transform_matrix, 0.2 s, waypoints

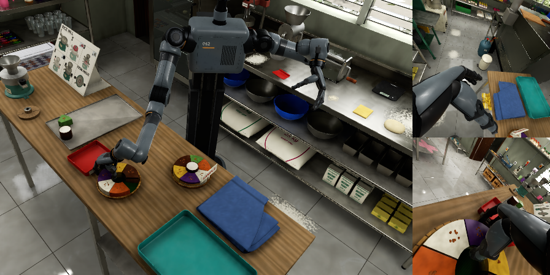R 556 -538 37, 0 -1 -100, -48 -88 1, 43, tips 16 6 124, 27 86 125, 6 44 65, -13 42 58. L 513 306 430, 32 -70 -64, -61 -67 42, 96, tips 17 13 122, 29 -106 124, 6 -107 125, -18 -107 121. Base. Camera 1587 -309 1188, -73 15 -67, 12 99 9
right matrix: 0.875 -0.483 0.002 0.556 -0.483 -0.875 -0.008 -0.538 0.005 0.006 -1.000 0.037; gripper: 0.043; thumb: 0.016 0.006 0.124; index: 0.027 0.086 0.125; middle: 0.006 0.044 0.065; ring: -0.013 0.042 0.058
left matrix: 0.721 -0.615 0.321 0.513 -0.256 -0.666 -0.701 0.306 0.645 0.423 -0.637 0.430; gripper: 0.096; thumb: 0.017 0.013 0.122; index: 0.029 -0.106 0.124; middle: 0.006 -0.107 0.125; ring: -0.018 -0.107 0.121
base: 0.000 0.000 0.000

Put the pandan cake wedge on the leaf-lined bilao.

right matrix: 0.875 -0.483 0.001 0.556 -0.483 -0.875 -0.008 -0.538 0.005 0.006 -1.000 0.037; gripper: 0.044; index: 0.027 0.087 0.125; middle: 0.006 0.044 0.071; ring: -0.013 0.040 0.064
left matrix: 0.721 -0.615 0.321 0.513 -0.256 -0.666 -0.701 0.306 0.645 0.423 -0.637 0.431
base: 0.000 0.000 0.001
